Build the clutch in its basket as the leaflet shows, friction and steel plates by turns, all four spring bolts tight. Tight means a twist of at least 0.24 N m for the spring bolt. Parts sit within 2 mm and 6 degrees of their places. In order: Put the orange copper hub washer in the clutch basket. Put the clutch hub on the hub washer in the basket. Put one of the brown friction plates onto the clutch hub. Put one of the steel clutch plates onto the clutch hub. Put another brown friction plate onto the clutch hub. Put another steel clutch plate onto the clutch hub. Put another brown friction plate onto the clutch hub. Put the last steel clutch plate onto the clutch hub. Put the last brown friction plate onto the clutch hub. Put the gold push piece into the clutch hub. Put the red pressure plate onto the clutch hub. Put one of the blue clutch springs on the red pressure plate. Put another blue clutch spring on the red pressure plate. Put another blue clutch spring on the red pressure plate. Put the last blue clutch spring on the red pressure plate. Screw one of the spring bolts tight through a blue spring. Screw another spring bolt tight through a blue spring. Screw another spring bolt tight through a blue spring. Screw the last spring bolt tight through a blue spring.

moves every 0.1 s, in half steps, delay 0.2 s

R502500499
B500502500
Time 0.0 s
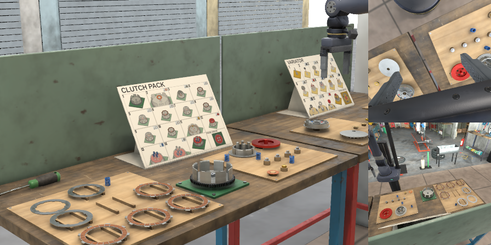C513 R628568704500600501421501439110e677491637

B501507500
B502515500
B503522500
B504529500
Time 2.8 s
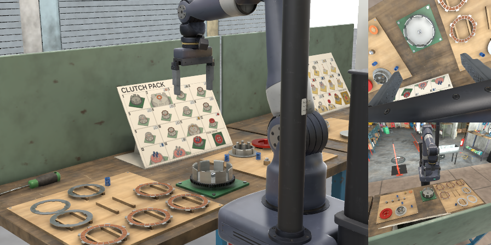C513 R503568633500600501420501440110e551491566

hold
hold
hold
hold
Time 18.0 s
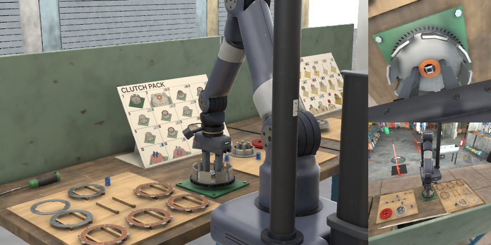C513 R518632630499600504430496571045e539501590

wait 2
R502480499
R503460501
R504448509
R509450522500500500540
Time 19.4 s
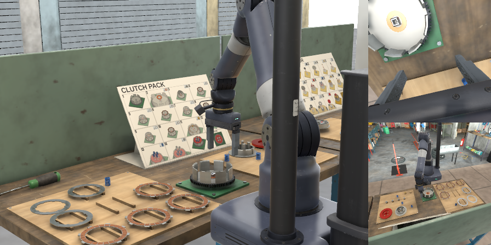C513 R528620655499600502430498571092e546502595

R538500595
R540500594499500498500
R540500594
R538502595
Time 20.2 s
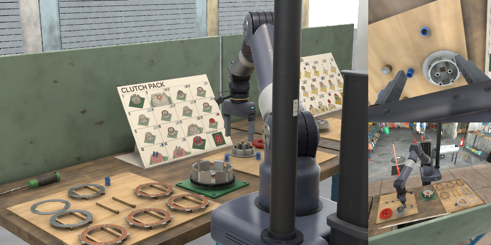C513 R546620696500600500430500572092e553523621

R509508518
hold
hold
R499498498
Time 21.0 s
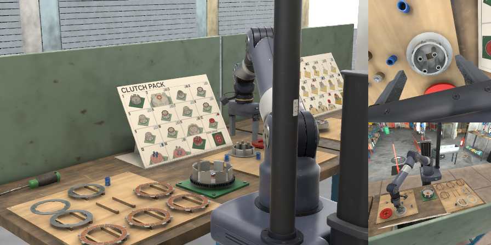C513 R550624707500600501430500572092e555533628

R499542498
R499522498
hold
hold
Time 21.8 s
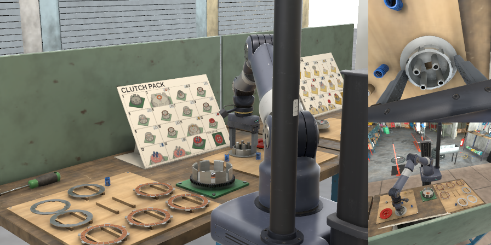C513 R550635707500600501430500572083e555538631

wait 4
R500496496
hold
hold
hold
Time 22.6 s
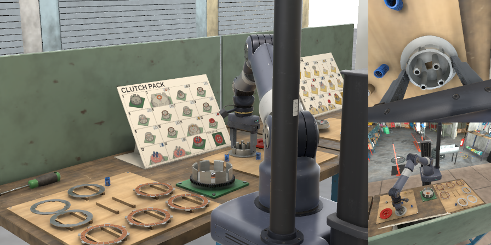C513 R550635706500600501430500572079e555538630

R501474497
R499450492
R489430472
R478424448
R470434426
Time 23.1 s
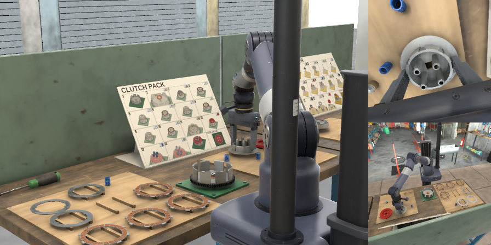C513 R550630706500600501430500572079e555535629

R464454407
R461474399
R461486397
R460494395
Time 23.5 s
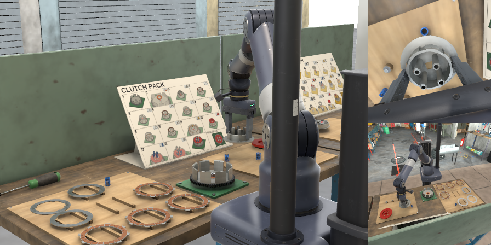C513 R543617691500600501430499572079e552518616

R460496395
R460498395
R461498397
R461498397
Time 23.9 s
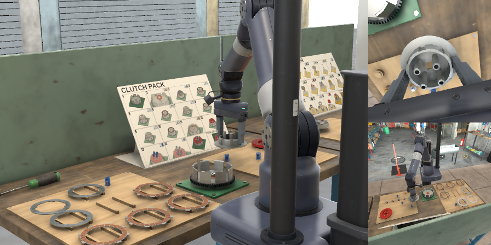C513 R534616669500600501430499572079e549506602

R461498397
R461502399
R463504403
R471510425
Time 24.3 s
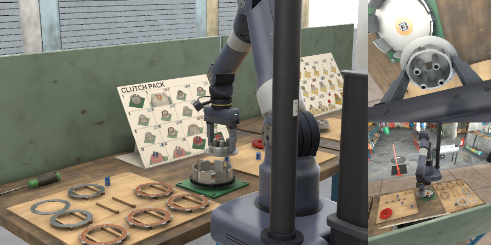C513 R525616647500600501430499572079e546499589

R481512451
R491508478
R498502494
hold
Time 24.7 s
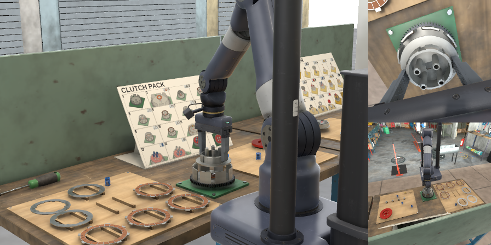C513 R518618631500600501430499572079e544496581

hold
hold
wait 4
R503502501
R503508501
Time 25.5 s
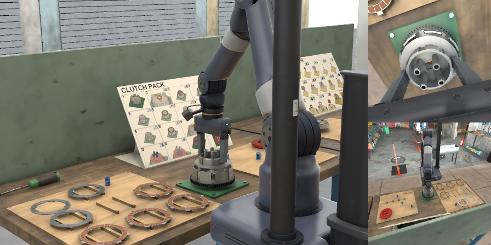C513 R518619630500600501430499572079e544496581

R502514499
R502520499
R500524500
R500526500
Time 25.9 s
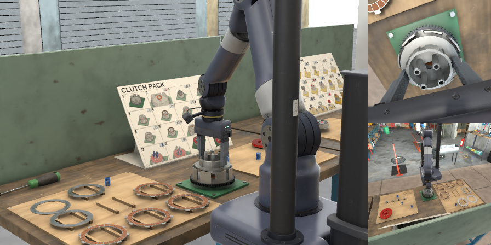C513 R518622630500600501430499572079e542497583

R500520500
R502516499
R502514499
R502512499
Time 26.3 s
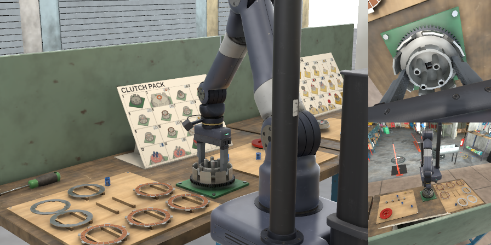C513 R518627630500600501430499572079e541499586

hold
R502500499
hold
hold
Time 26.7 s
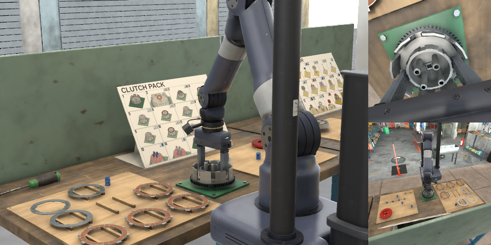C513 R518629630500600501430499572079e540500588

R502498499500500500510
R502498499500500500506
hold
hold
hold
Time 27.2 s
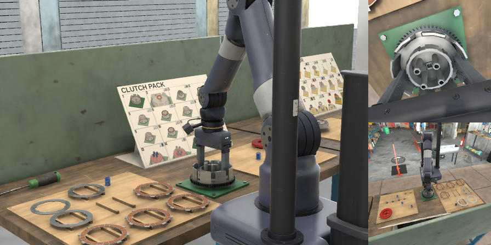C513 R518629630500600501430499572085e540500588

hold
R502480499
R501460497
R496450489
R490452474500500500468
R479464446
R472482421
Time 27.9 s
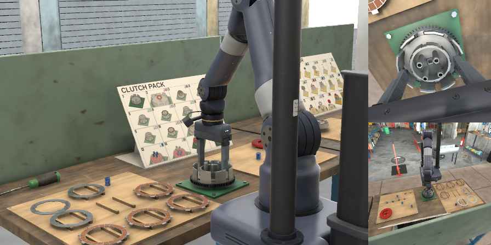C513 R517621629500600501430499572085e543495580

R466492406
R465496404
R465502402
R465510404
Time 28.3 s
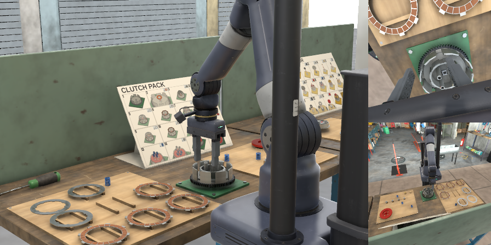C513 R511617611500600501430499572053e544492568

R465526408
R469538420
R480544448
R493540475
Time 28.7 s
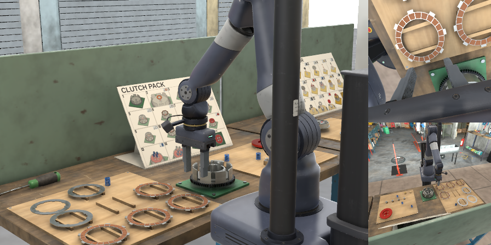C513 R503619594500600501430499572053e542491563

R499526492
hold
hold
hold
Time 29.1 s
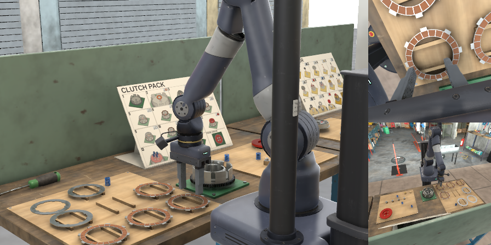C513 R500628586500600501430499572053e534494565

R494510502
R487520505
R490526506
R499528503500498500500
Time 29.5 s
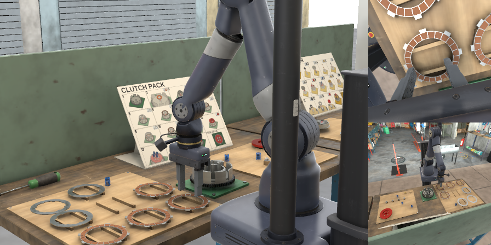C513 R500629586500600501430499572053e533494566

R502526499
R502520499500500500514
hold
R501502502
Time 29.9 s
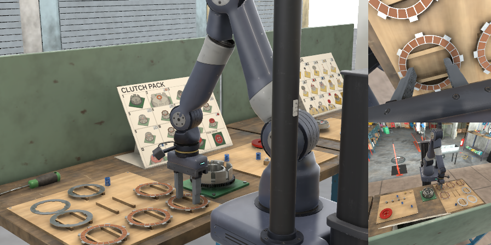C513 R498635587500600501430499571053e526497570

hold
R502500499
R502500499
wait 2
R503482501
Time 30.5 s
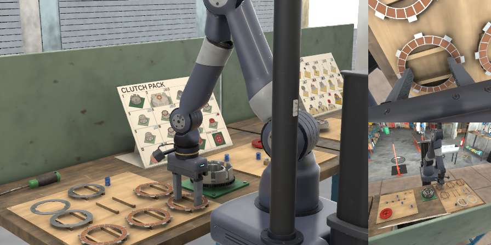C513 R498636587500600501430500571065e525498571

R503462503
R508440514
R513428529
R521432550
R530448568
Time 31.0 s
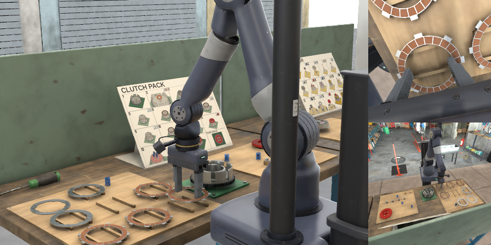C513 R499628588500600501430499571065e532495567

R536466583
R537482586
R539494590
R539500592
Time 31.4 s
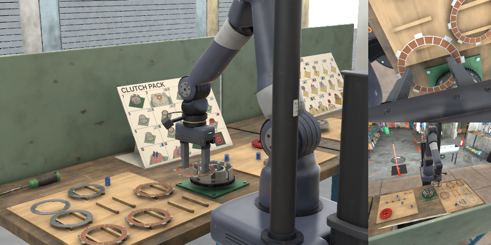C513 R505616602499600500430499571065e543491565

R541508589
R536512583
R528518562
R517520539
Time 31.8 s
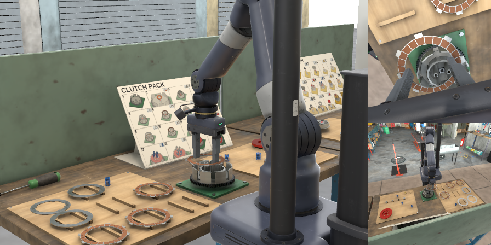C513 R514616621500600500430500571065e544493574

R509514518
hold
hold
hold
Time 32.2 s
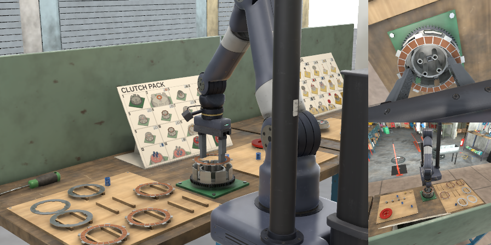C513 R518619630500600500430500571065e543496582

hold
R499512498
R499524498
R500528500
R502522499
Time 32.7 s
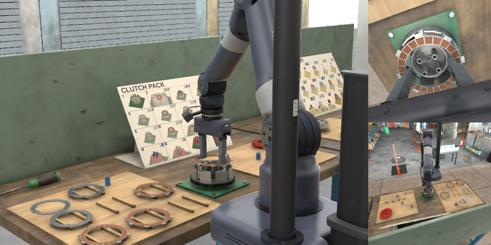C513 R518620630500600501430500571065e543496582

R502512499
hold
hold
R502498499500500500490
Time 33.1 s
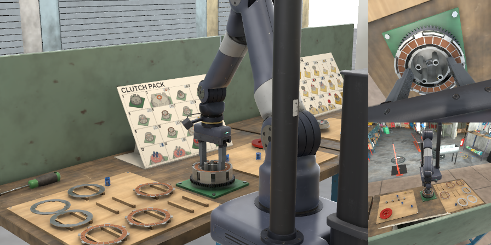C513 R518625630500600501430500571065e541498586

hold
hold
hold
R500500500
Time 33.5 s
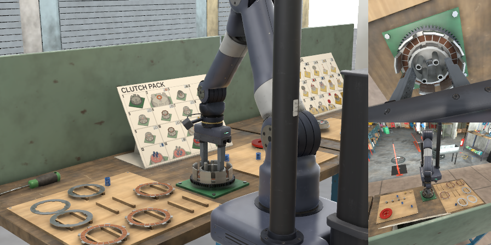C513 R518625630500600501430500571055e541498586

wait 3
R502490499500494500497
R502482499500488500500
R502482499500478500500
R500488500501470502500
R500490500501466502500
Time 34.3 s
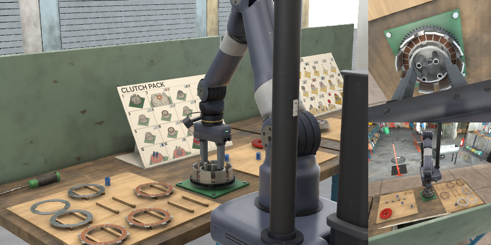C513 R518623630500600501427500568052e542498584

R500490500500464500500
R500490500500464500500
R500492500500464500500
R502494499500464500500
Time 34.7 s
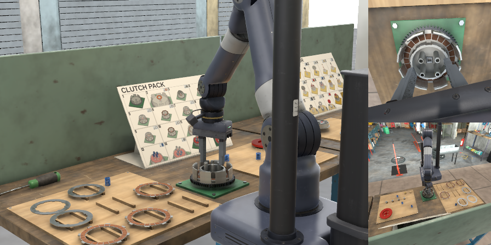C513 R518621630500600501411499545052e543496582

R502494499500464500500
R502494499500466500500
R500496500498466501500
R500496500498464501500
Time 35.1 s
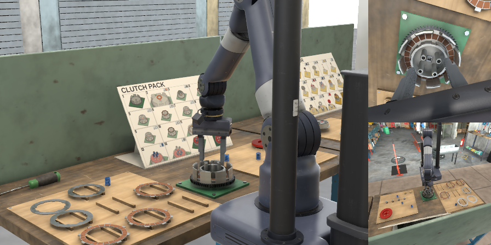C513 R518620630500600501403499522052e543496582

R502498499500464500500
R502498499501464502500
R499500498501464502500
R500500500500464500500
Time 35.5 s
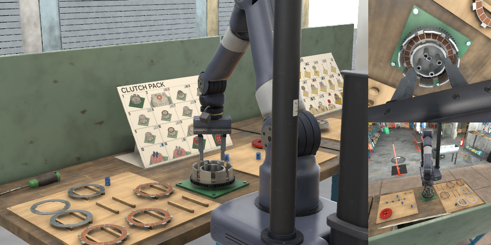C513 R518619630499600500400499496052e543496581

R502502499500464500500
R502502499500466500500
R501502497500466500500
R500502500500464500500
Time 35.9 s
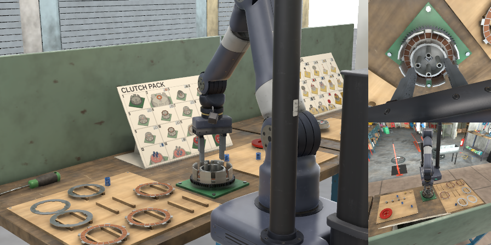C513 R517619630499600500405499469052e543496582

R500504500500464500500
R502506499500466500500
R502506499500468500500
R502510499500476500500
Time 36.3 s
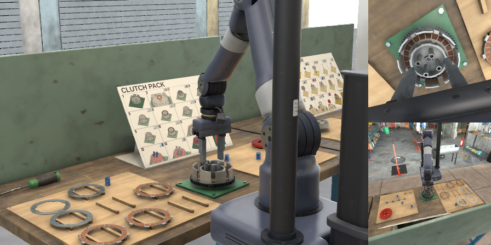C513 R517620630499600500418499442052e543497583

R500512500500486500500
R500510500500494500500
hold
hold
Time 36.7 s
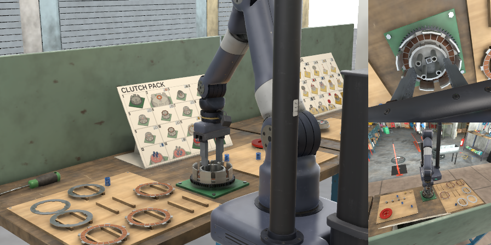C513 R517623630499600499428499430052e542497584

hold
R506518498499500498500
R507536497500500496500
R506536498
R501532497499500498514
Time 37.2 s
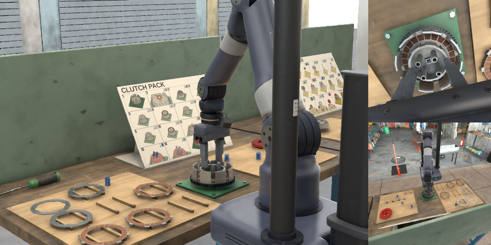C513 R518624630500600499429499430052e541498585

R504534499
hold
hold
R501534497
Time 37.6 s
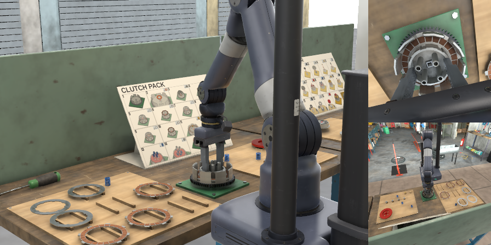C513 R518626630501600500429500430052e541499587

hold
R501534497499500496500
hold
hold
hold
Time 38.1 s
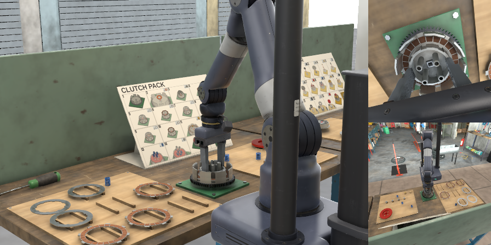C513 R518626630500600500429500430059e541499586

hold
hold
hold
hold
R500534496
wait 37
R500534496499500496493
hold
hold
hold
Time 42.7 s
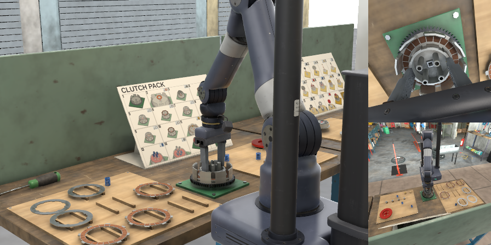C513 R518626630500600500429500430060e541499586

hold
hold
R500534496499500496506
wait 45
R500524496
R500514496
R501506497
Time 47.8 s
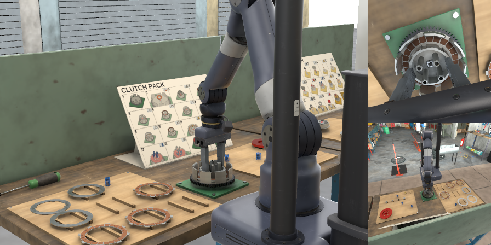C513 R518626630500600500429500430057e541499586

R501498497
R504496499499500498510
hold
hold
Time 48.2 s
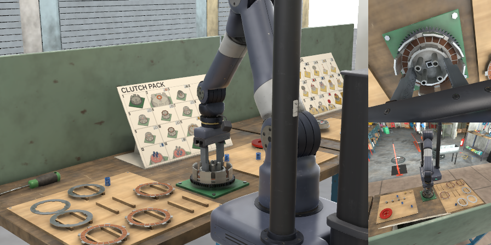C513 R518626630502600500429501430053e541499586

R500500500500500500490
hold
hold
hold
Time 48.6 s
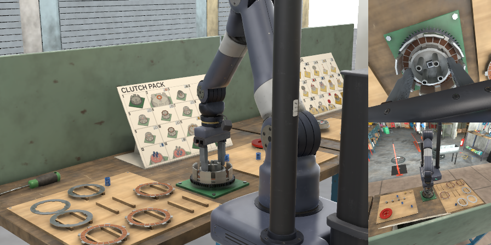C513 R518625630502600499429501430060e541498586

R500492500500506500500
R500482500500512500500
R502478499500522500500
R502480499500530500500
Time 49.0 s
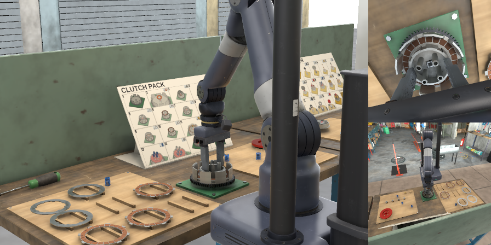C513 R518624630502600499427501432053e542498584

R502484499500536500500
R500488500501536502500
R500494500501536502500
R500496500498536501500
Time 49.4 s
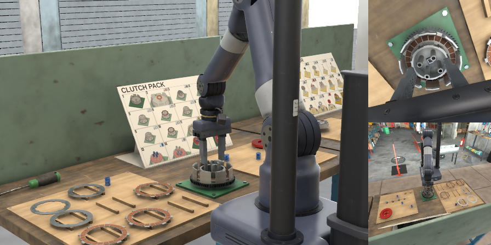C513 R518620630502600499415501448053e543496582

R502500499498536501500
R502504499500536500500
R502508499500536500500
R500510500501534502500
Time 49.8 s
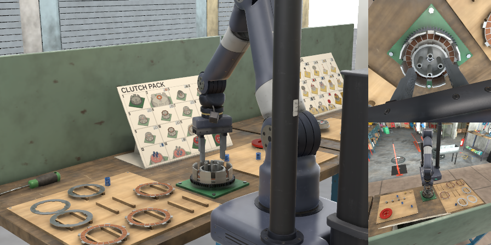C513 R518619630500600498404500473053e543496582

R500514500501524502500
R502516499500514500500
R502512499500508500500
hold
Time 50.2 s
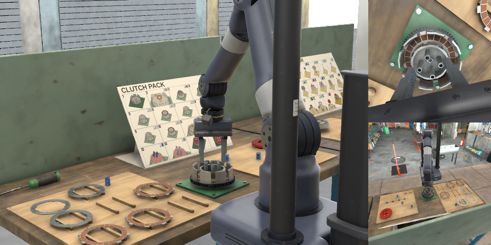C513 R518621630499600499400499496053e543497583

hold
hold
R499518498499500498500
R497536499499502498500
R497536499
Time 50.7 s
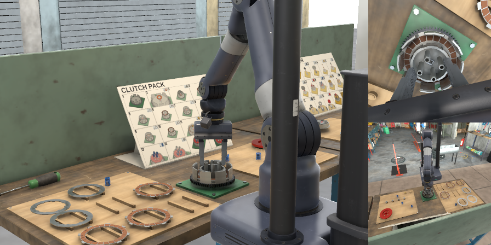C513 R518623630499600499400499500053e542497584

R500532500500500500513
R500534500
hold
hold
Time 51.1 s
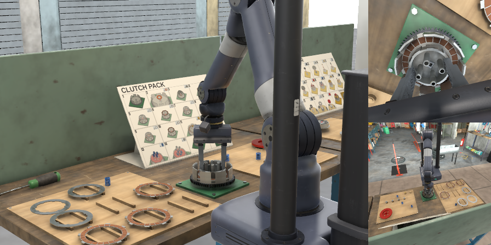C513 R518626629500600500400500501053e541499587

hold
hold
hold
hold
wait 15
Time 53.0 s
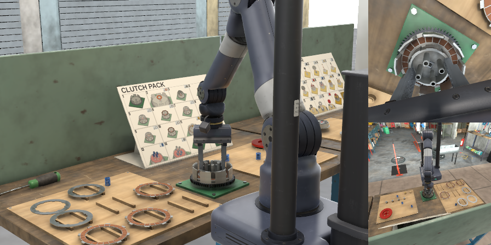C513 R518626629500600500400500501057e541499586

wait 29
R502534499497500499496
hold
hold
hold
R502524499496500500506
R502514499
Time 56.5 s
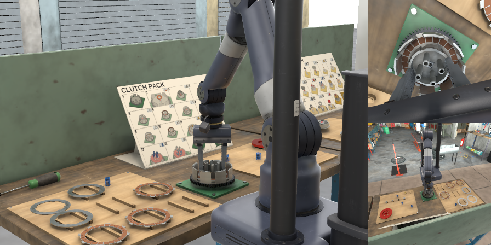C513 R518626629500600500400500501057e541499586

R502506499
R502498499
R502496499
hold
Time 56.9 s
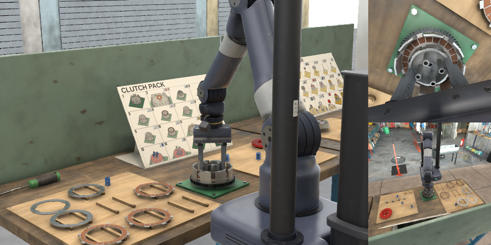C513 R518626629500600498400500501053e541499586

R500500500
hold
hold
hold
